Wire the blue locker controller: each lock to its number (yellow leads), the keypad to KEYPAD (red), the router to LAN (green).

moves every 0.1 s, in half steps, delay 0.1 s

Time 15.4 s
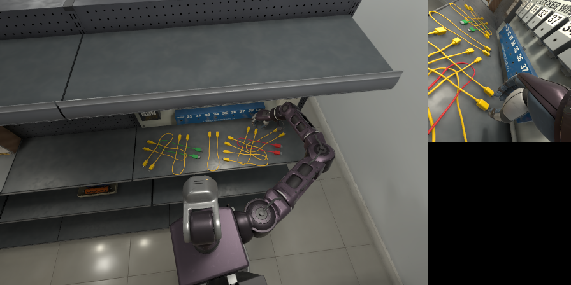C561 R556721401496600507410493542026t513520605i518559605m503559606r490559602l477561592e590664327

R520488494488548511500
R523492492483556511500e523486475
R523492492483558511500
R522494495483556511500
R524494494482558509500
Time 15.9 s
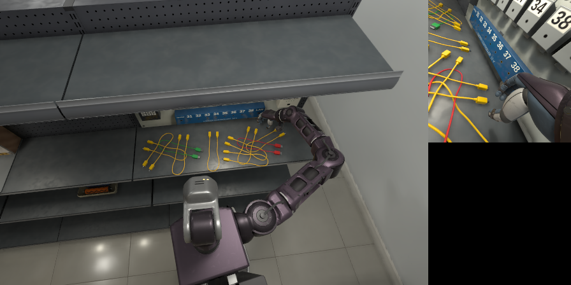C561 R561719400488599499435493576027t513520605i518559605m503559606r490559602l477561592e594662322

R527494495481558507500
R527494495481558507500
R524496494482558505500
R526494493481558503500
R527494495482558500500
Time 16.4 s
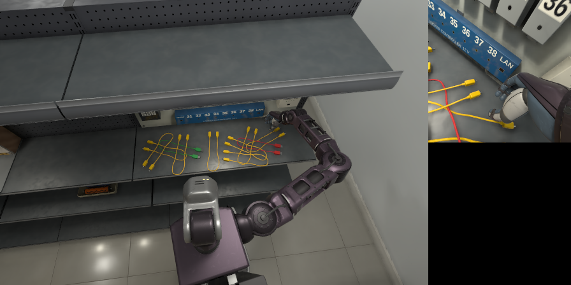C561 R568718399480598491479504598027t513520605i518559605m503559606r490559602l477561592e597661317

R527494495482560500500
R529494496484560499500
R529494496483560498500e494488505
R531492495484558495500e492482511
R531492495485558492500e491486514
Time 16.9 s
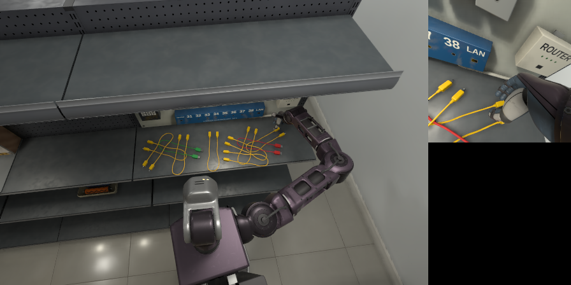C561 R577717398475596488535520592027t513520605i518559605m503559606r490559602l477561592e597658317

R536492495486560491500
R537492497489560488500
R538490496493560486500
R540488495496558484500
R542486494501556481500
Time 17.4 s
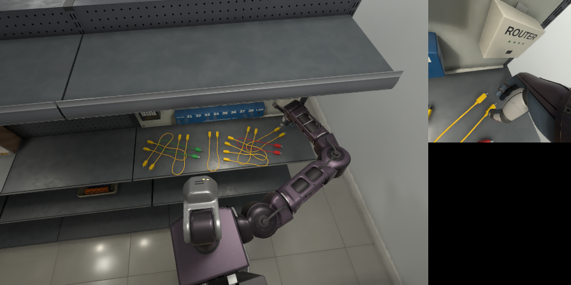C561 R587715397480598492577521560027t513520605i518559605m503559606r490559602l477561592e595656321

R545486495507556478500
R548486493514556479500
R549486495521552480500
R550486492528548481500e503492494
R548484493534546482500e506490490
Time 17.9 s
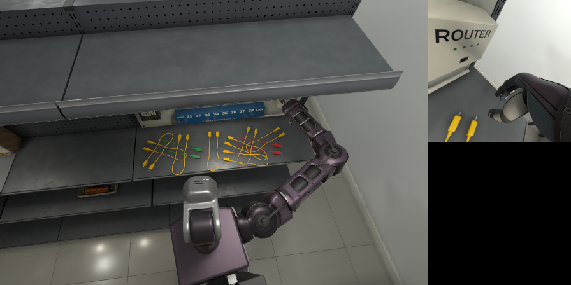C561 R599712397495599509597503524027t513520605i518559605m503559606r490559602l477561592e594656322

R540484495534538487500e506492490
R531488495529530491500
R523492497521518496500
R515494499511510499500
R506496499
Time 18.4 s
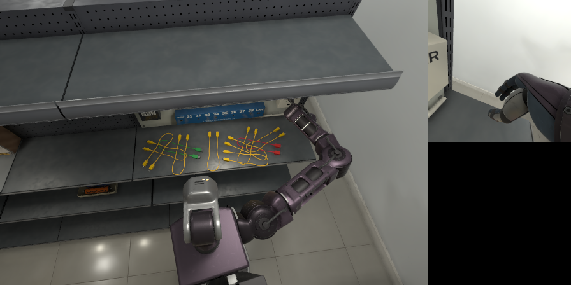C561 R609709397508594532600493496027t513520605i518559605m503559606r490559602l477561592e596655319

hold
hold
hold
B501504500
B502510500
B503517500
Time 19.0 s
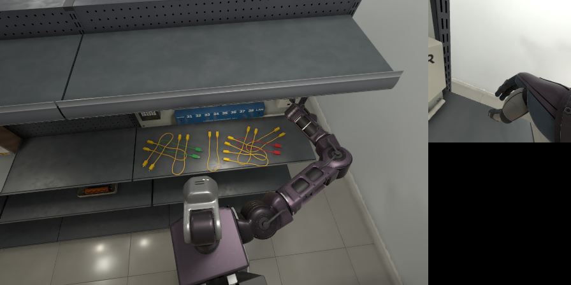C561 R608709397508594532600493496027t513520605i518559605m503559606r490559602l477561592e594655319

B504524500
B506531500
B508538500
B509544500
B509549500
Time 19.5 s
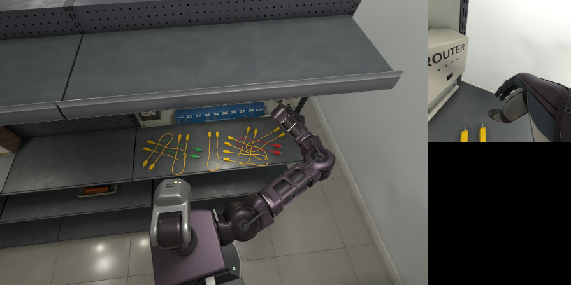C561 R590709396508594532600493496027t513520605i518559605m503559606r490559602l477561592e576655317

B510554500
B512559500
B513563500
B513566500
B513569500
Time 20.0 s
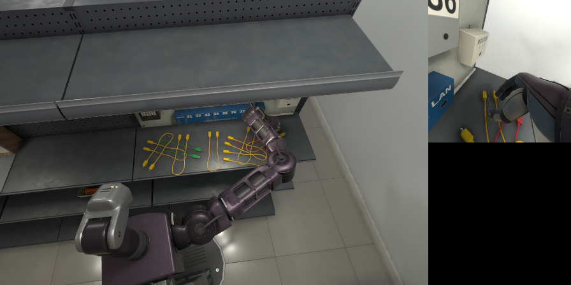C561 R557708393508594532600493496027t513520605i518559605m503559606r490559602l477561592e544655315

B514572500
B514573500
B514572500
B514573500
B514572500
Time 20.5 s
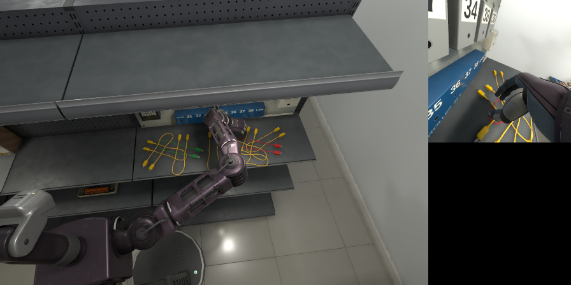C561 R522708391508594532600493496027t513520605i518559605m503559606r490559602l477561592e513655312

B514569500
B513567500
B512565500
B512562500
B511556500
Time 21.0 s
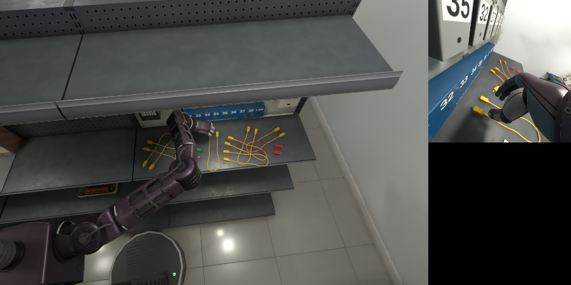C561 R483709387508594532600493496027t513520605i518559605m503559606r490559602l477561592e469655309

B510552500
B509546500
B508540500
B507535500
B506529500
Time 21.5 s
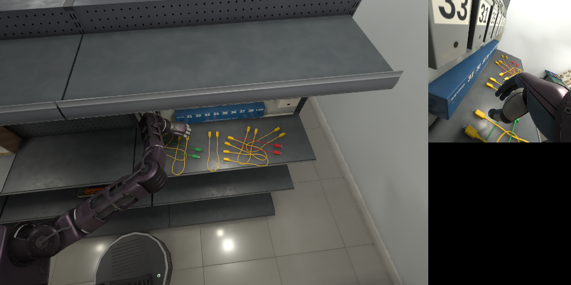C561 R460709386508594532600493496027t513520605i518559605m503559606r490559602l477561592e449655307

B504521500
B503513500
B501507500
hold
hold
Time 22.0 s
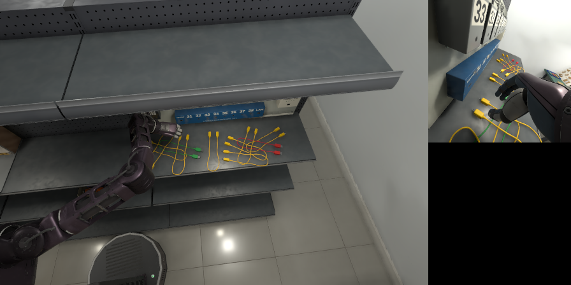C561 R452709385508594532600493496027t513520605i518559605m503559606r490559602l477561592e439655307

hold
hold
R496506500502498504500
R498516501502496508500
R503532501504492512500
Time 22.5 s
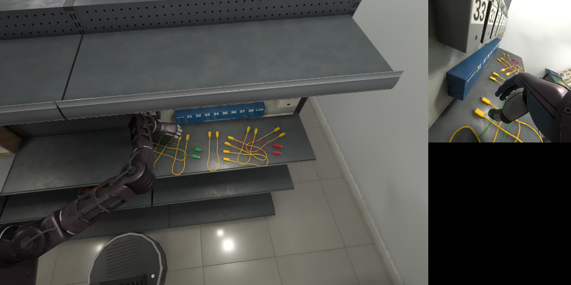C561 R452710385507594533600494497027t513520605i518559605m503559606r490559602l477561592e439655306

R504544500505492513500
R503546496501496506500
R500540496497504495500
R498526496496508488500
R498518496498508488500
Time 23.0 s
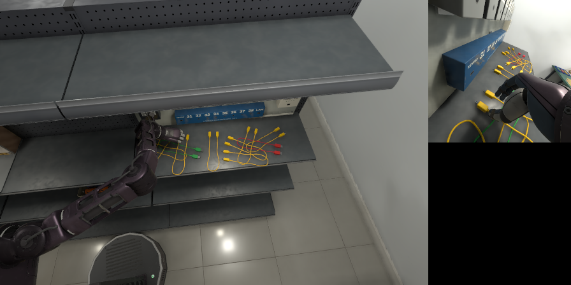C561 R453720385504594533600497497027t513520605i518559605m503559606r490559602l477561592e438658308

R498510496498504492500
R498508496
R499502498
hold
R497498499
R497500499
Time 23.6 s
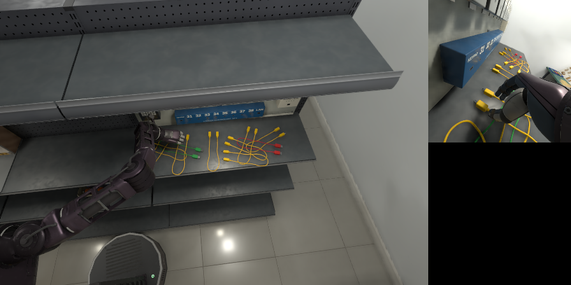C561 R453722385508594532600493496027t513520605i518559605m503559606r490559602l477561592e437658309

hold
hold
hold
R498508505
R500518513
R500526518e486516521
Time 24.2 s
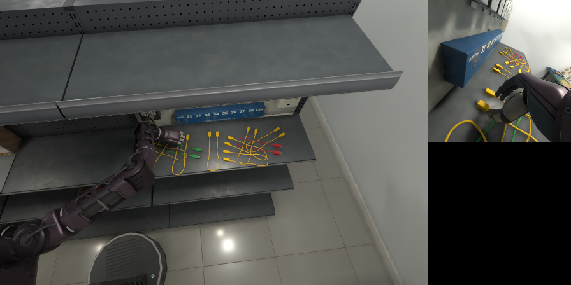C561 R453724386508594532600493496027t513520605i518559605m503559606r490559602l477561592e437658310

R500526518e488522520
R501524515501500497500
R502522512
R500518509
R500514504
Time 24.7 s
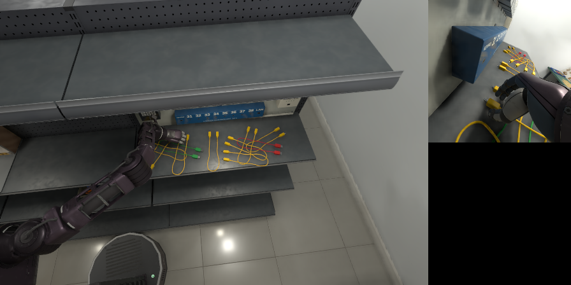C561 R454730390509594532600492496027t513520605i518559605m503559606r490559602l477561592e433662315

R498508501
R500504500
hold
hold
hold
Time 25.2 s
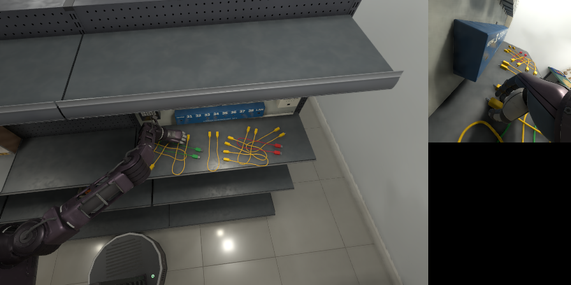C561 R454732391509594532600492496027t513520605i518559605m503559605r490559602l477561592e431663317

Rt500506500i500495500m500495500r500496500l500495500
hold
Rt500506500i500495500m500494500r500496500l500495500
Rt500505500i500495500m500494500r500495500l500495500
R496502497501500502500t500505500i500495500m500494500l500495500
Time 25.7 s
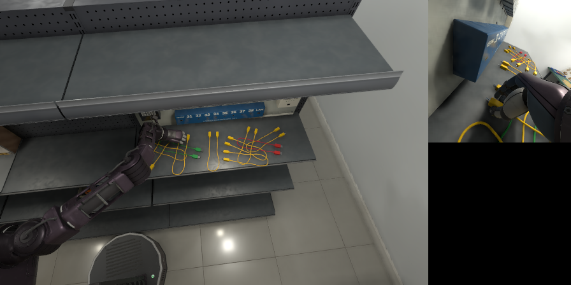C561 R454732391509594532600492496014t513526605i518553605m503553606r490556602l477555592e431663317

Rt500505500i500495500m500494500r500496500l500495500
Rt500502499i500499499m500499499r500493500l500493500
Rt501509497i500496499m500498499r500492500
R496504500t501516494i500493497m500496497r499494501
Rt502520492i499490496m500494497r499497501
